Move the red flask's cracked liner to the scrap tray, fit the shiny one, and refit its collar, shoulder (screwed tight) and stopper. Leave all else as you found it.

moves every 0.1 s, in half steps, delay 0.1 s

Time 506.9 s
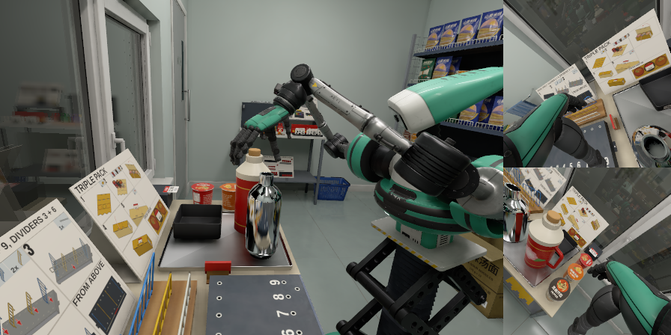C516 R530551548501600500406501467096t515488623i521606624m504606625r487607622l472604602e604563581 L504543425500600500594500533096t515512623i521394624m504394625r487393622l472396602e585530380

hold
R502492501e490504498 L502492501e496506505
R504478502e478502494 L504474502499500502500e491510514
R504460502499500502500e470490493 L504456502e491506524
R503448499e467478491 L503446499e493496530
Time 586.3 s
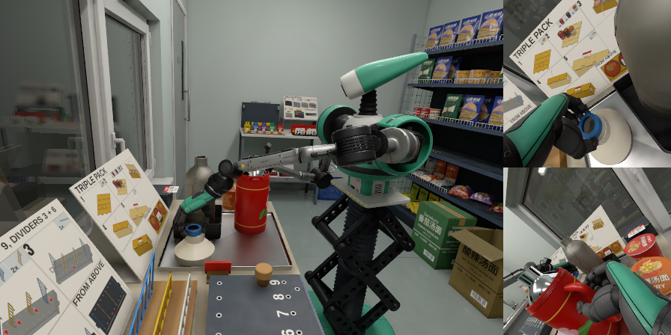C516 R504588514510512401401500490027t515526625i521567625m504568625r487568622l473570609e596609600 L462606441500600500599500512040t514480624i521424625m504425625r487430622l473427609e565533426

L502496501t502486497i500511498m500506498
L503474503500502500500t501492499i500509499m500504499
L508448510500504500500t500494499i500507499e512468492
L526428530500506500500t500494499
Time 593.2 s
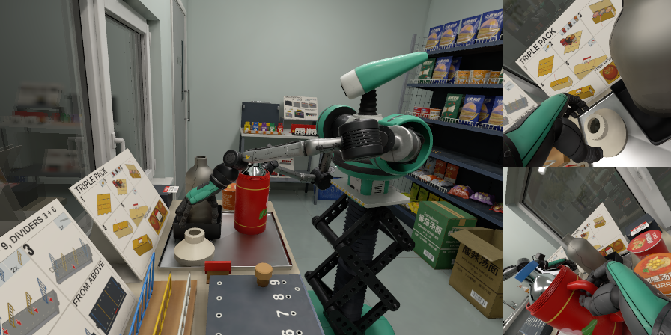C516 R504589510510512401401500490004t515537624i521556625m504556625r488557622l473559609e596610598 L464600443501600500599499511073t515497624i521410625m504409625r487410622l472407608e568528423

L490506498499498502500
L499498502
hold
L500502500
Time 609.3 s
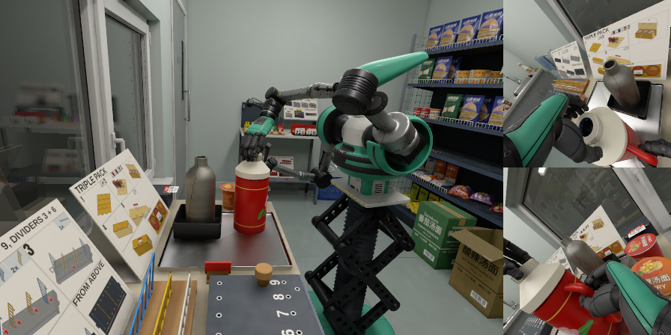C516 R504588513510512401401500490004t515538624i521556625m504556625r488557622l472559609e596609600 L503558492500600501548499588072t515496624i521410625m504410625r487409622l473409609e566500446

Rt501509497i500495498m500497499 L500500496498386499500t500499500i500502500m500501500l499500500e471508586
Rt501512496i500493498m500496499r500493500l500499500 L500502496498386499500t500493500i500508500m500506500r500505500l500506501e476514579
L500502496499388497500t500488500i500513500m500512500r500511500l500511500e486508582
Rt501509497 L502500496499418497500t500488500i500513500m500512500r500511500e496500566
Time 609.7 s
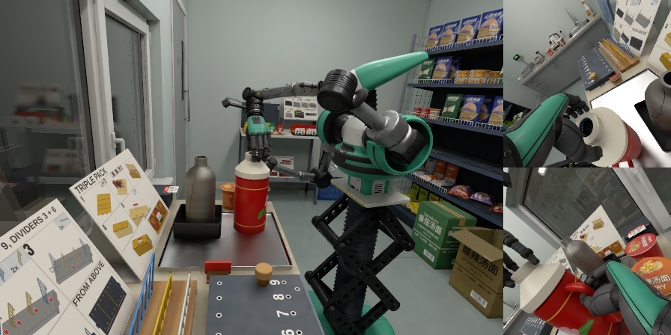C516 R504588513510512401401500490000t515541623i521553624m504554624r488557622l472559609e596609600 L503558491500600500476500597070t515496624i521411625m504410625r487409622l473411609e560500464

Rt501506498i499497499 L500494500499464502500t500494500i500511500m500512500r500512500l499505498
Rt501504499i499499500r500498499 L500498500500492500500t501492500i499504500m500501500r500505500
Rt500501500m500501501 L501498498500500500500t503473495i499511498m500504498
Rt500499500i501500500 Lt505457488i499519496m501508497
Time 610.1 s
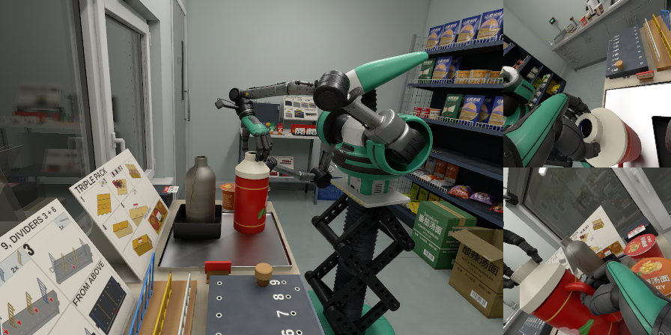C516 R504588514510512401401499490000t515542623i521553625m504552624r487551622l472560610e596609600 L503558491500600500434500575053t514489625i522422626m504421626r487424622l472422609e560501472

Rt500499500r500499500 L502498501500530500500t506456486i499523495m501512497e506492483
Ri500501500m500501500 L501498503500574500500t506456485i499527493m501516496r500501500l500502500e514484456
Rt500500501 L501498503502602501500i499528493m500517496r500504500l500504500
L501498503502612501500t503457485
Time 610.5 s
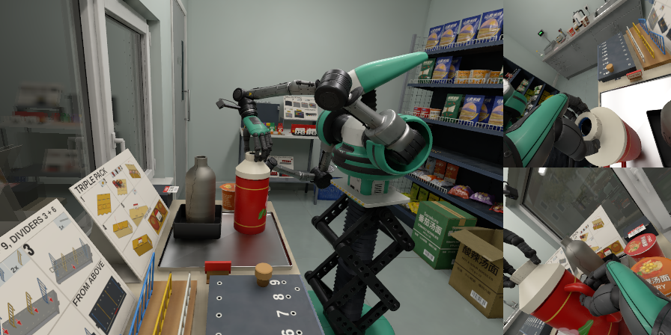C516 R504588513510512401401500490000t515539623i521553625m504553625r487550622l472559610e596609600 L503558491500600500455500589050t517485624i521420625m504419625r487424622l472422609e561499468

L503500503500612500500
Rt500501499 L503500503500612500500r501507498e543470427
Rt500501499i500501500 L503500503500612500500t500456484r501506498
L504500502502612501500e547494407
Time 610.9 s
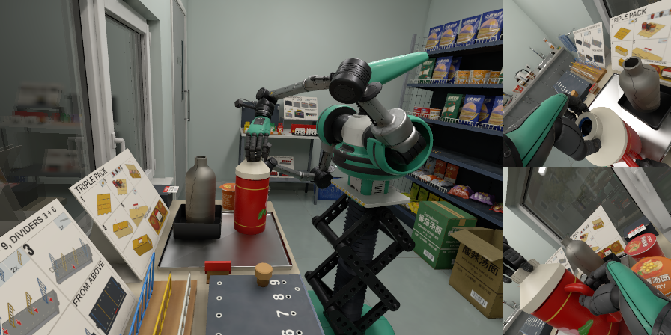C516 R504588513510512401401500490001t515538625i521554625m504554625r487550622l472559610e596609600 L503558492500600500535500594049t518485624i521421625m503420625r487427622l472426609e568492454

L504500502502612501500
L505500503502612501500
L506500501501612498500e543542403
Rt500501500 L505500498501612498500
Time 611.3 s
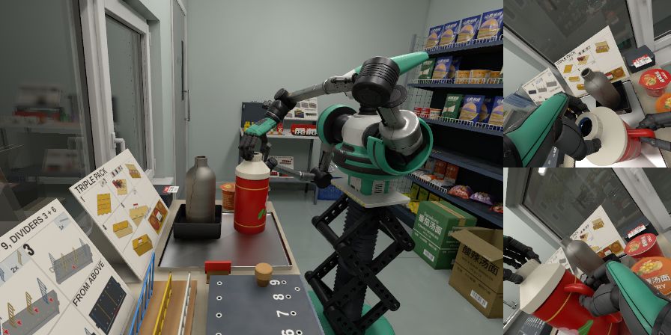C516 R504588513510512401401500490002t515538624i521555625m504554625r487550622l472558609e596609600 L504558492500600500593500537049t518485624i521421625m503420625r487428621l472426609e578495434

L504500500503608499500t498456484m502516496
L505500498503602499500e512564446
Rt500501500 L503500497503600499500e497574459
L501498498503600499500e473600472
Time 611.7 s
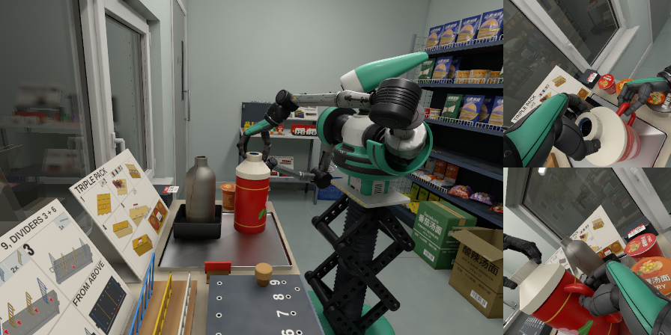C516 R504588513510512401401500490002t515537624i521555625m504554625r487550622l472558609e596609600 L505559492500600499591499459050t516485624i521421625m503420625r487427621l472426609e583507419

L500498496503602499500e458602491
L501498494501606498500
L501498494501610498500
L500498496501612498500
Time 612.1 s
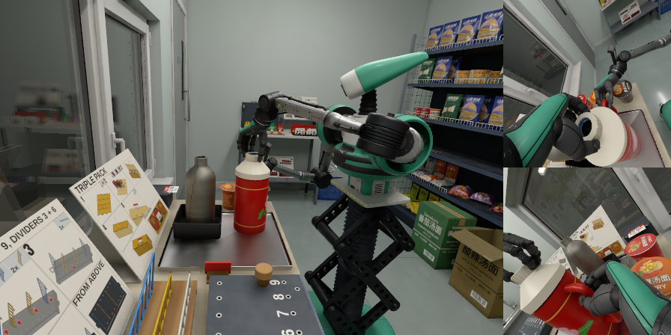C516 R504588513510512401401500490003t515537625i521555625m504554625r487550622l472558609e596609600 L505559491499600499538499408050t516485624i521421625m504420625r487427621l472426609e576525416

L499498497501614498500t499468492i499520497m501511498r500503499e429510577
L499498497499614497500t499490499i500506500m500503500r500501500
L498498499499604497500t500501500i500499500m500499500r500499500l500499500
L500498500499564497500t500501500i500499500m500499500r500499500l500498500
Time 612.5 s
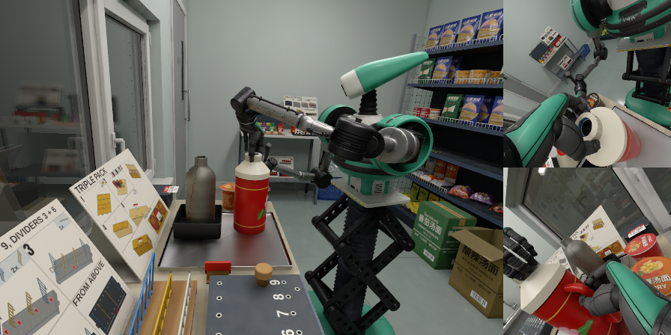C516 R504588513510512401401500490003t515537625i521555625m504554625r487550622l472558609e596609600 L505559490499600500458500409051t516486625i521420626m504419626r487426622l472426609e562529431

Lt500501500i500498500m500498500r500498500l500497500
Lt499501500i500498500m500498500r500497500l500497500
Lt499506499i500494499m500494499r500491500l500492500
Lt499509499i500491499m500491499r500488500l501489501
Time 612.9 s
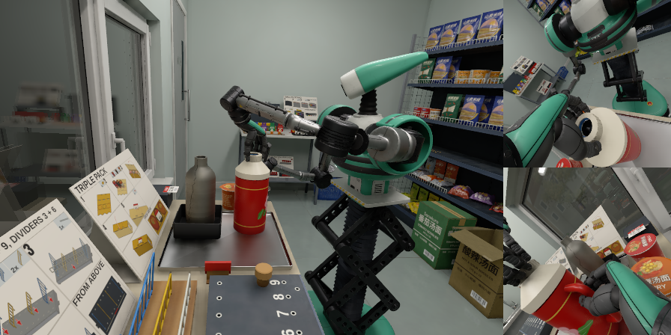C516 R504588513510512401401500490002t515537625i521555625m504554625r487550622l472558609e596609600 L505559490500600500434500425056t516489625i521418626m503417626r487424622l472423609e557529439

L499500502500500500500t499506500i500495500m500494500l501492501
L499500502500496500500t499502500m501499500l500495499
L502500501500458500500t500501500i500499500m501499500r501496500l500496499e520498461
L502498501499414502500t500501500m501500500
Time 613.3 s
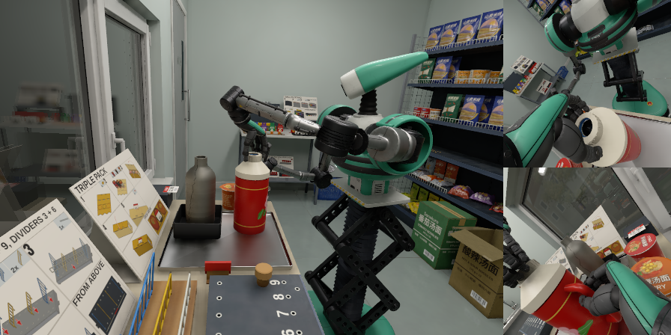C516 R504588513510512401401500490002t515537625i521555625m504554625r487550622l472558609e596609600 L505559490500600500435500424071t515496624i521411625m504410625r487413622l473412610e557529439

L503496499500392500500r500497500e567494408
L504494502502388501500
L505496504502386501500m499500500
Re500502500 L504498506502386501500e565470446
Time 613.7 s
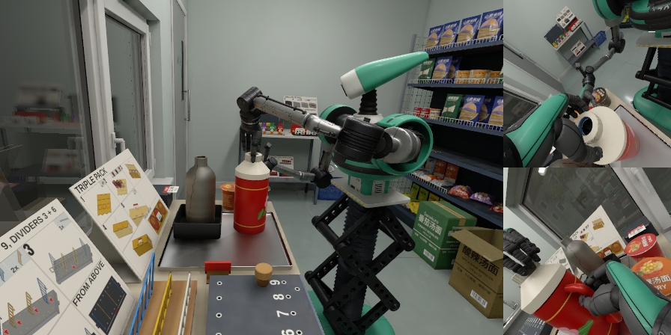C516 R504588513510512401401500490002t515537624i521555625m504554625r487550622l472558609e596609600 L505558490500600499500499400072t515497624i521410625m505409625r487409622l473409609e569527422

L501498507502390501500
L499498506502396501500
L498500504501398503500e523446502
L498500504501398503500
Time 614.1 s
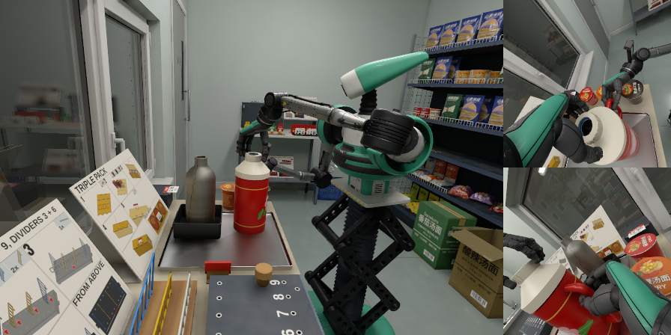C516 R504588513510512401401500490002t515537624i521555625m504554625r487550622l472558609e596609600 L505558491501600499572499431072t515497624i521410625m504409625r487409622l473409609e580520415

L497498505499396502500
L497498503500390500500
L495500502499388502500e460444572
L495500502497386501500
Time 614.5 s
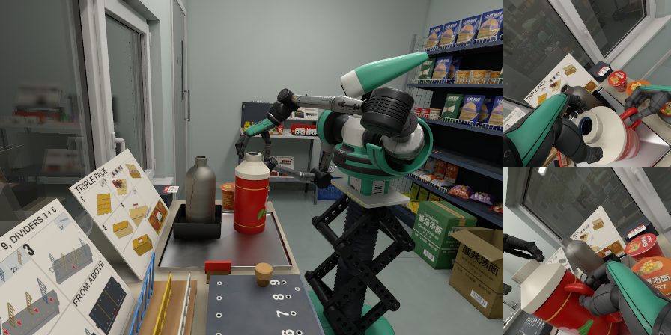C516 R504588513510512401401500490002t515537624i521555625m504554625r487550622l472558609e596609600 L505558492501600500600499490072t515497624i521410625m504409625r487409622l473409609e578509421

L496498500497386501500
L496500498498386499500e450478598
L496502498498388499500e459478602
L497500497496388498500e466482603
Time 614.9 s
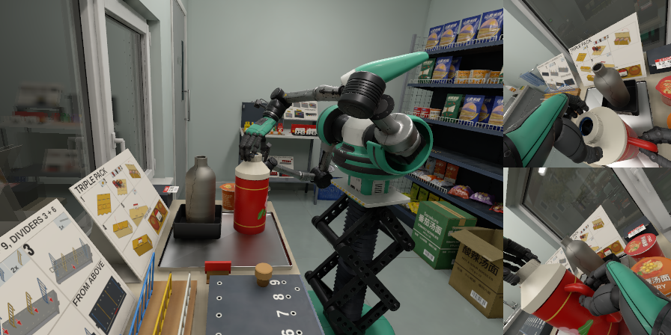C516 R504588513510512401401500490002t515537624i521555625m504554625r487550622l472558609e596609600 L504558492500600501566499575072t515497624i521410625m504409625r487409622l473409609e568501439

L499498497496386498500e468498593
L499500497498386499500e471508586
L500502496499388497500t500493500i500507500m500506500r500506500l500505500e476514579
L501500494499388497500t500487500i500513500m500511500r500511500l500511500e490506579
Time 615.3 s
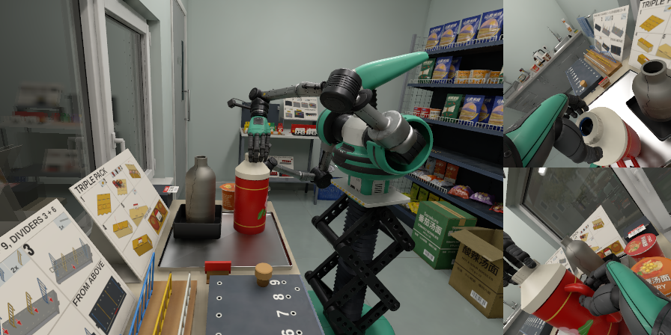C516 R504588513510512401401500490002t515537624i521555625m504554625r487550622l472558609e596609600 L503558491500600500489500599072t515497624i521410625m504409625r487409622l473409609e561500459

L502500496498414499500t500487500i500513500m500512500r500512500l500510500e496500566
L500496500499458502500t500488500i500512500m500512500r500512500l499506499
Lt501493500i499503500m500501500r500504500
Lt503476496i499511498m501505498
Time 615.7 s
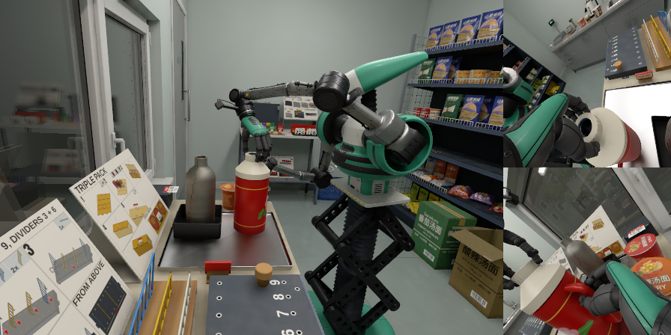C516 R504588513510512401401500490002t515537624i521555625m504554625r487550622l472558609e596609600 L503558490500600500436500576053t514488624i522421625m504419625r487421622l473421610e560501472

Lt505459489i499519496m501509497r500499500
L501500503500524500500t506456486i499523495m500512497e503496488
L501500503500568500500t506455485i499526494m500516497r500501500l500501500e509488462
L501500503500600500500i499527494r500504500l500504500
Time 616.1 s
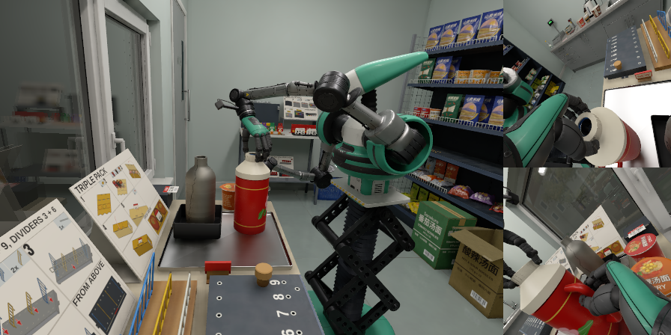C516 R504588513510512401401500490002t515537624i521555625m504554625r487550622l472558609e596609600 L503558491500600500440500580050t515485624i522421625m504418625r487423622l472422610e560501471

L501500503502612501500t502457485
L503500503500614500500m501516496
L503502503500614500500t502456484r501506499e543470427
L501502503500612500500
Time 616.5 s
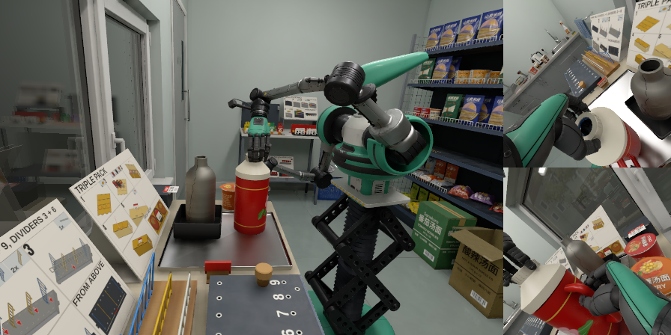C516 R504588513510512401401500490002t515537624i521555625m504554625r487550622l472558609e596609600 L503559491500600500513500599050t517484625i522421625m503419625r487426622l472425610e566494458

L504502502502612501500e546494409
L504502502502612501500
L504502502500612500500t500456484i499528493e544526399
L504502502501612498500
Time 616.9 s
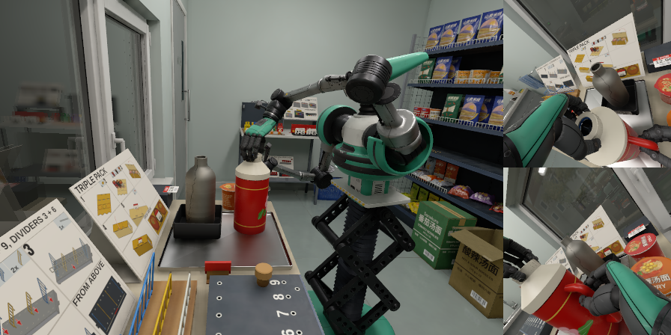C516 R504588513510512401401500490002t515537624i521555625m504554625r487550622l472558609e596609600 L504559492500600500582500557049t518484624i522420625m503419625r487427622l472425610e575493439

L504502500503612499500e537554409
L504500500503608499500
L505500498503604499500
L503500499502600501500e498578457
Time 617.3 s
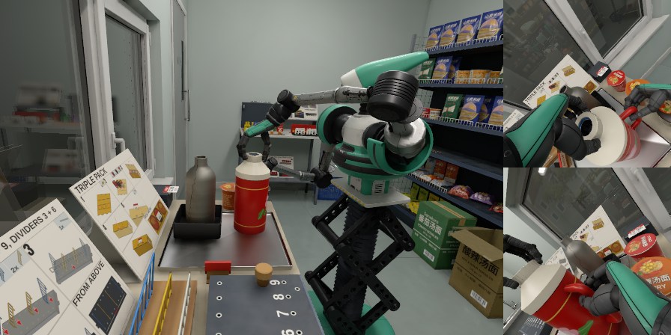C516 R504588513510512401401500490002t515537625i521555625m504554625r487550622l472558609e596609600 L505559492500600499598500479049t517484624i522421625m503419625r487427622l472425610e582503421

L501500498502600501500t499456484e475598473
L502500496501602498500e460600490
L501500494501606498500
L500500496500612500500
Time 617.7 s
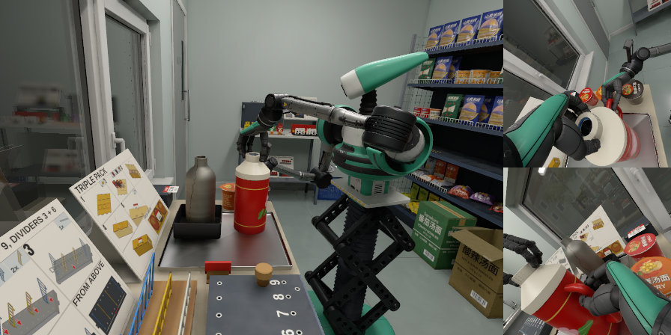C516 R504588513510512401401500490002t515537625i521555625m504554625r487550622l472558609e596609600 L505559492500600500558499418050t516484624i522421625m503419625r487427622l472425610e579522415

L500500496500614500500
L500500496500614500500t499466490i498521496m501512497r501504499e431512574
L497500497500614500500t499488498i499507499m500504499r500502500
L497498497498606499500t500501500i500499500m500499500r500499500l500499500
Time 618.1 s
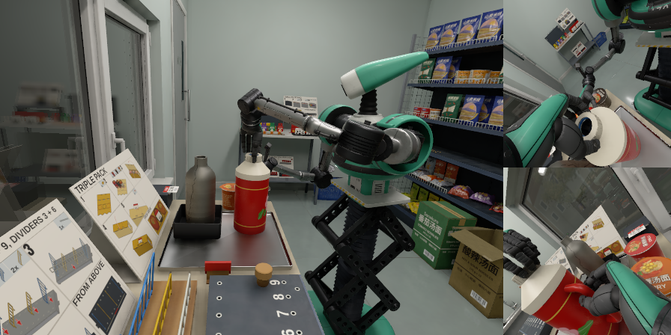C516 R504588513510512401401500490002t515537625i521555625m504554625r487550622l472558609e596609600 L505559491500600500489500401050t516484624i522421625m503419625r487426622l472425610e566529426

L498498499498566499500t500501500i501499500m500499500l500498500
L500498500498526499500t500501500i501498500m500498500r500498500l500497500
Lt499501500i500498500m500498500r500497500l500497500
L501500498497500501500t499505500i500495500m500495500r500493500l500493500
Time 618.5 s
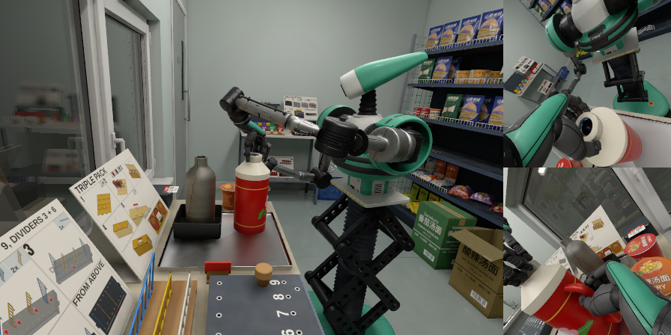C516 R504588513510512401401500490002t515537625i521555625m504554625r487550622l472558609e596609600 L505559491501600501434501425055t517488624i522418625m503417625r487425622l472424610e557530439

Lt499510499i499492500m500491500r500488500l500488500
Lt499507500i499494500m501494500
Lt499503500i499499500m501498500l501495499
L502498501500476500500t499502500i500499500m501499500r500495499l501497499e516494474
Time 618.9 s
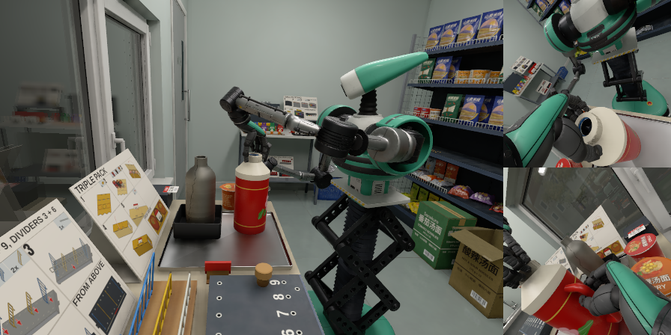C516 R504588513510512401401500490002t515537625i521555625m504554625r487550622l472558609e596609600 L505559490500600500434500425070t516495624i521411625m503409625r487414622l472411609e557529439

L504498502500432500500t500501500i500499500m500501500
L504496500500400500500
L504496502500390500500e569492413
L503496503500388500500
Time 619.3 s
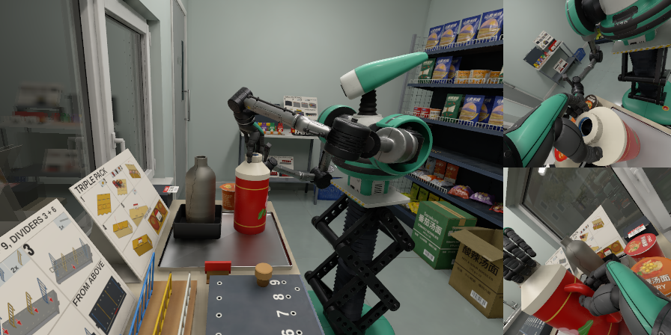C516 R504588513510512401401500490002t515537625i521555625m504554625r487550622l472558609e596609600 L505559491500600499461500408072t515497624i521410625m504409625r487409621l473409609e564529428

L502498505502388501500
L501498507501390503500e560466455
L500498504501394503500
L500498504501398503500e532446493
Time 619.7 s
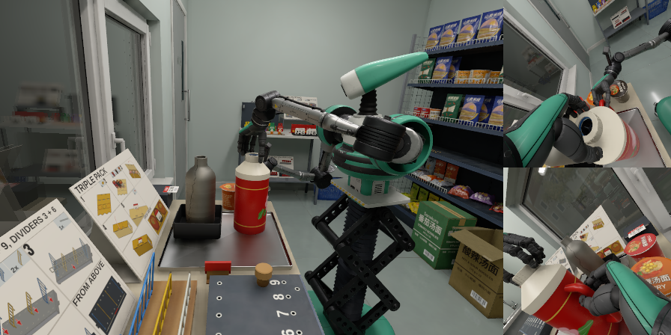C516 R504588513510512401401500490002t515537625i521555625m504554625r487550622l472558609e596609600 L505559491501600499549499413072t515497624i521410625m504410625r487409621l473408608e577524416

L497500505502398501500
L497498505502398501500
L496498505499394502500
L497500503499390502500e467444562
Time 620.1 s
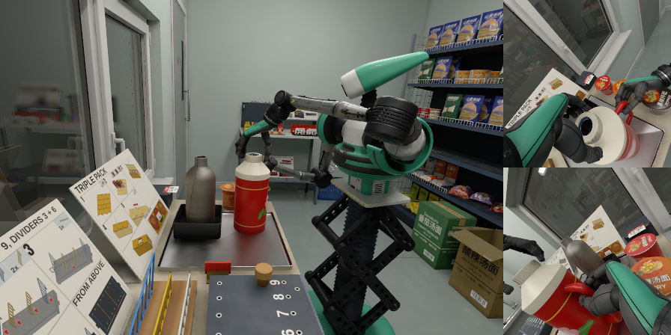C516 R504588513510512401401500490002t515537624i521555625m504554625r487550622l472558609e596609600 L505559492501600500595499470072t515497624i521410625m504410625r487409621l473408608e580513417

L495500502499388502500
L494498499497388501500
L494498499497388501500e449468596
L496500498498388499500
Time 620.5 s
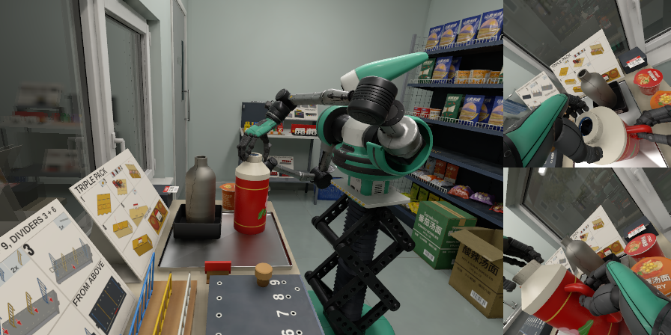C516 R504588513510512401401500490002t515537624i521555625m504554625r487550622l472558609e596609600 L504559492500600501587499549072t515497624i521410625m504410625r487409621l473408608e572504431

L498500499498390499500e463478600
L499502497496390498500e469488596
L498498495496388498500e471500590
L500500496498388499500t500496500i500503500m500503500r500504500l500503501e473510582
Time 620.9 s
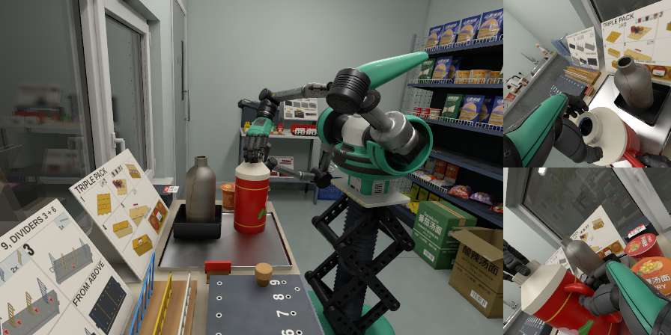C516 R504588513510512401401500490002t515537624i521555625m504554625r487550622l472558609e596609600 L503559492500600501524499597072t515497624i521410625m504410625r487409621l473408608e564500451

L500500496498388499500t500490500i500509500m500509500r500510500l500509501e480510577
L502500496498400499500t500487500i500512500m500512500r500513500l500512501e489504572
L501498498500440500500t500488500i500512500m500512500r500512500l500511500
Lt500499500l500504500
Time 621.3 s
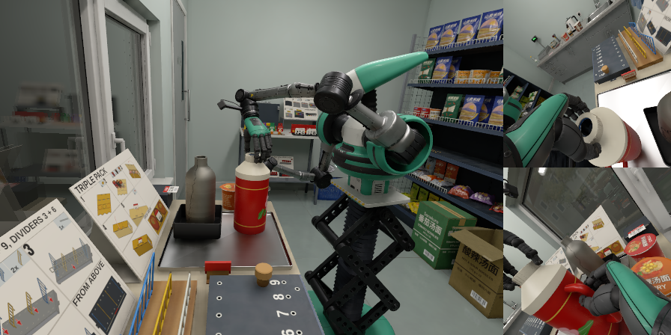C516 R504588513510512401401500490002t515537624i521555625m504554625r487550622l472558609e596609600 L503559491500600500447500585056t515489624i521418625m504418626r487418621l473417610e559501468

Lt502483498i499507499m500505498r500502500
Lt504465492i499514497m500508497
L499500502500508500500t506453485i499520495m500511496
L499500502500538500500t506456486i499522495m500513497
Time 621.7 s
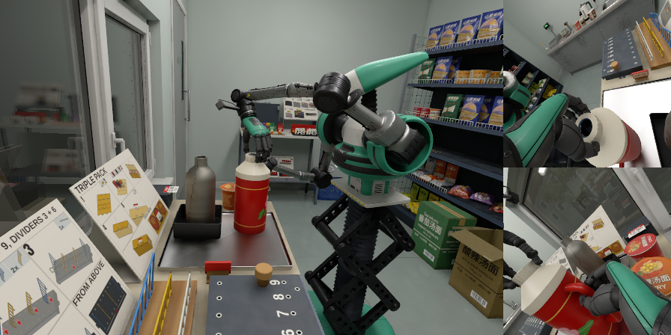C516 R504588513510512401401500490002t515537624i521555625m504554625r487550622l472559609e596609600 L503559491500600500440500580052t514487624i521421625m504419625r487424621l473421610e559502469

L501500503500570500500t505456485i499526494m501518496r500503500l500504500
L501500503500584500500i500527494
L501500503500586500500
L501502503500586500500i500527494r501505499
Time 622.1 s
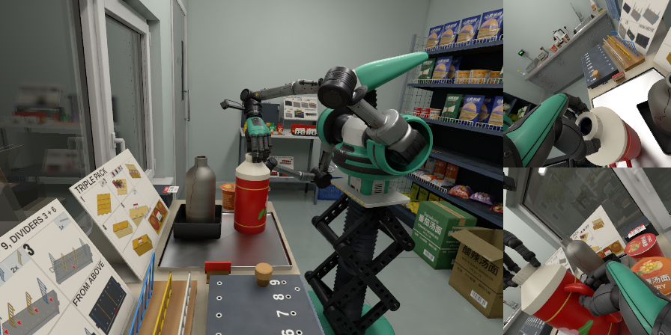C516 R504588513510512401401500490002t515537624i521555625m504554625r487550622l472558609e596609600 L503559491500600500471500596050t517484624i520420625m503419625r487425621l473424610e562497465

L501502503500586500500
L501502503502586501500e532482440
L503502503502586501500t500457485
L503502503500584500500
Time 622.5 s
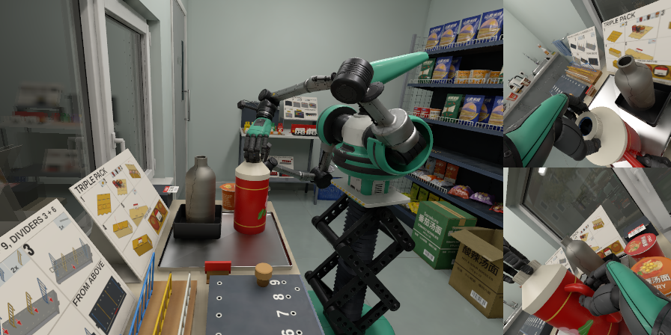C516 R504588513510512401401500490002t515537624i521555625m504554625r487550622l472558609e596609600 L503559492500600500541500591050t518484624i521420625m504419625r487427621l473425610e569492453

L503502503500582500500e532504431
L505502504500572500500
Rt500502500i500502501m500502501r500507500l500501500 L505502504500558500500
R498500499m500502500 L504502502503534499500t493458485i500529493r500503500
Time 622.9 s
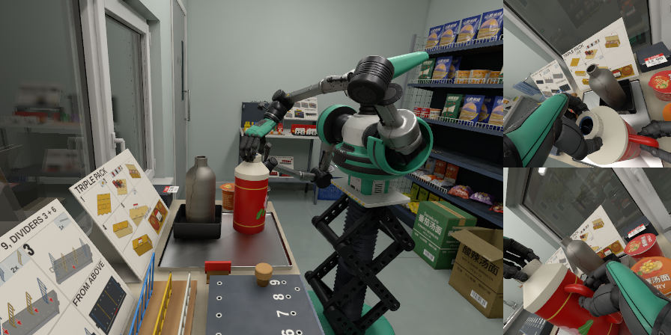C516 R504588513510512401401500490005t514535625i521555625m504554625r487550622l472558609e596609600 L504559492500600499584501554049t523483624i521419625m503419625r488429621l473425610e575493439

Rt501505498m500502500 L504502502t490459485i500530493
Rt501507498 Lt488459485r500501500
Rt501508498 Lt488459485r501498500
Rt501509498 L504502502501506498500t487459485
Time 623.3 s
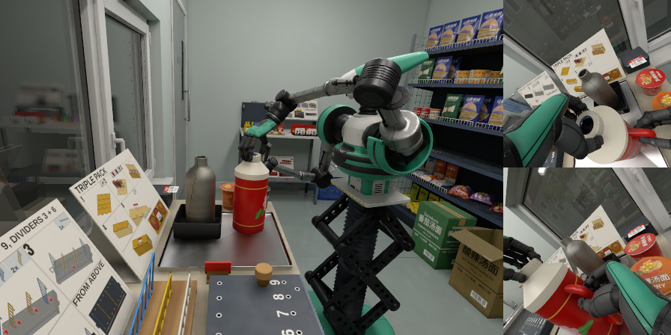C516 R504588513510512401401500490009t515533625i521556626m504556625r487557622l472559609e596609600 L504559492499600500591501541049t524482624i520418625m503419625r487430621l473425610e577494435

Rt501510498 L504502502501526498500t487459485m502518496r501501500
L504502500501540498500t486459485r501504499e517512468
Rt500511498 L504502500501530498500
Lt485459484r500503500
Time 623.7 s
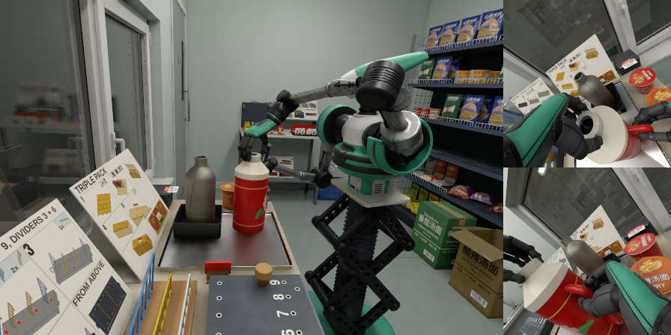C516 R504588513510512401401500490007t515534625i521556626m504556625r487557622l472559609e596609600 L504559492499600500596501528049t523482624i520418625m503419625r488428621l473425610e579496431

Rt500511497
Rt501511497 Lr501501500
Rt501512497 L504502502501508498500i501531493m503518495r501499500
L504502500501524498500
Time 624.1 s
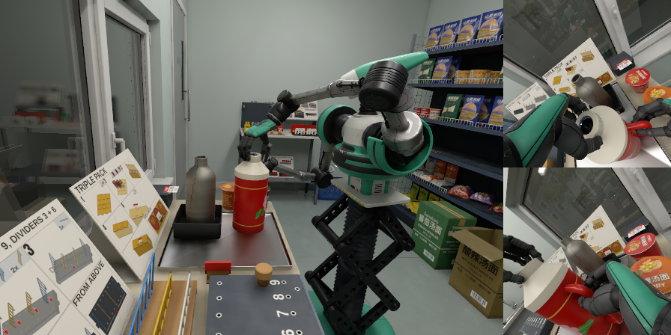C516 R505588513510512401401500490006t515535625i521556626m504556625r487557622l472559609e596609600 L504559493499600500597501524049t523482624i520418625m502419626r487429621l473425610e579496431

Rt500512496 L504502500499536497500r501502500
L505504503499528497500
Rt500513496 L505504503
L505504503502508496500t485460485i501533493r500498500
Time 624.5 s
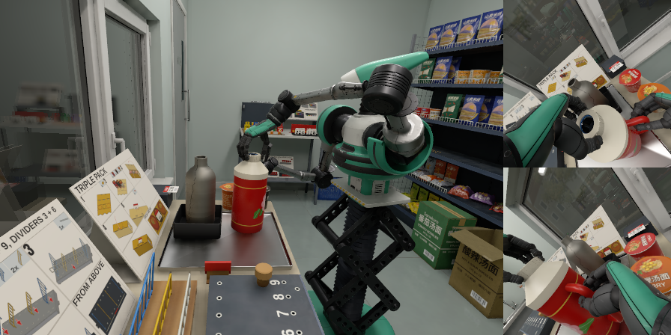C516 R505588513510512401400500490006t515536624i521556626m504556625r487557622l472559609e596609600 L504559492498600499599502510049t523482624i520417625m503419625r488429622l473425610e580498427

Rt501513497
L505504503502506496500t493470491i501524496m502513497r500499500
Rt501514496 L505504503502500496500t496492499i501507500m501504500r500501500
L504502502502492496500t499501500i500499500m500499500l500499500
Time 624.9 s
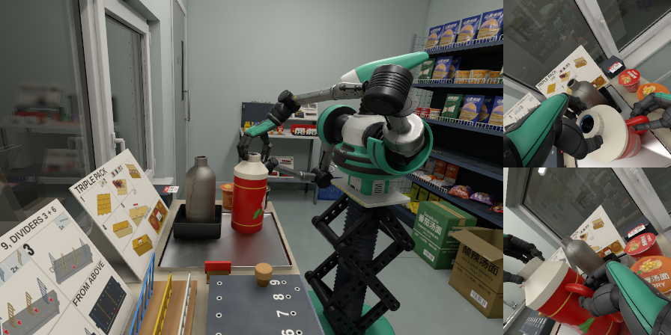C516 R505588513510512401400500490005t515536625i521556626m504556625r487557622l472559609e597609600 L504559492498600500599502510049t524482624i520416625m503419625r488427622l473425610e581498427

L503502503500492496500t497502500r500499500l500498500
Rt501506498 L501500503499494497500t497502500i500499500m500498500r500498500l500497500
Rt501503499 L501496503501496498500t498502500i500499500m500498500r500497500l500497500
Rt501501500l501497499 L500488500t497507500i501495500m501494500r500492500l500491500
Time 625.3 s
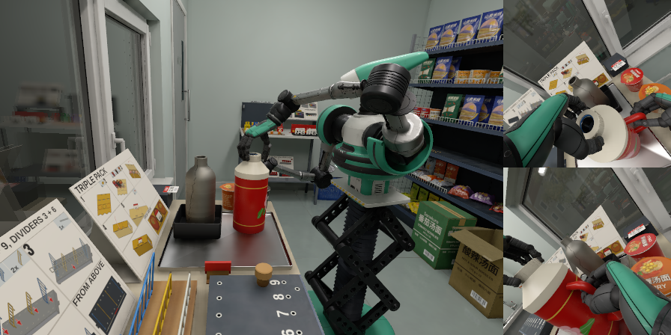C516 R504588513510512401400500490000t515545622i521557626m504556625r487557622l472561610e596609600 L504559492500600499599500516054t524484624i519413625m502416626r488427622l473423610e580497429

Rt501500500 L500468500500502500500t495513500i501492500m502491499r500489501l500488499
Rt501498501 L502454492500506500500t494504500i501500500m501499499r500492500l500496499e519490493
Rt501497501l501497499 L504468462500512500500t495499500i501505500m501505500r500497500e532504469
Rt501497501l501497499 L508496431500516500500t496496500i501507500m500508500l500502500e541526444
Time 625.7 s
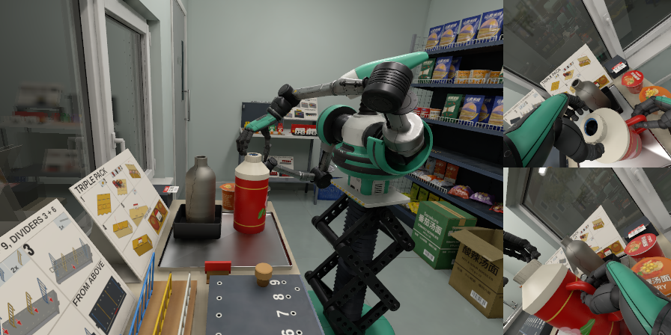C516 R504588513510512401401500490000t515543623i521557626m504556625r487557622l472560609e596609600 L504553492500600500599500515070t519494624i520408625m504409625r488416622l472413609e582496428

Rt501497501l501496499 L508524411500516500500t498497500i500505500e546542433
L509542405500514500500i500505500e548550434
Rt500497500 L510548408500514500500t499499500i500503500e550554439
Rt499498500 L509548409500514500500e553552447
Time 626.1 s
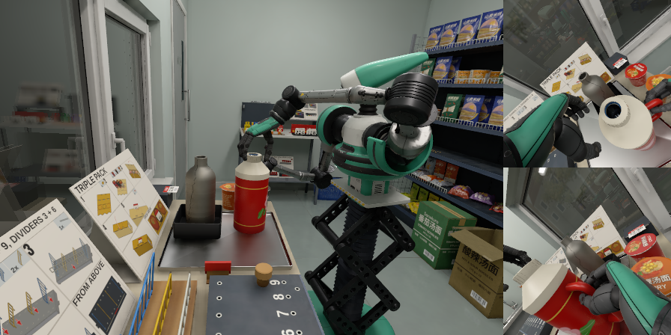C516 R504588513510512401401500490002t516539624i521557626m504556625r487557622l473558609e596609600 L506557475500600500600500504058t516489624i521416625m504417625r488416622l472415609e591504415

L509550409501514498500
Rl500499500 L510548408500514500500
L508548407500514500500
Rl500500501 L510548408500514500500
